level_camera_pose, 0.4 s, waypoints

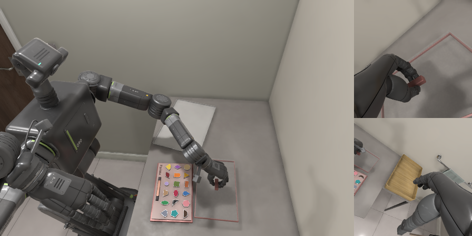R -232 521 247, 0 100 0, 98 0 -19, 96, tips 15 -12 123, 21 106 124, 4 106 125, -13 107 122, -28 104 102. L 137 940 537, 0 100 0, -99 0 12, 11, tips 15 -34 124, 24 -60 126, 7 -60 125, -10 -42 56, -22 -41 51. Base. Camera 1019, -3 70 71, 100 4 0
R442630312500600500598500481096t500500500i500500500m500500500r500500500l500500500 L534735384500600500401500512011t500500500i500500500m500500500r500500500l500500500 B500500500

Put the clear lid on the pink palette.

L518733385500600500401500510000t502483495i499509497m499509496r499499499
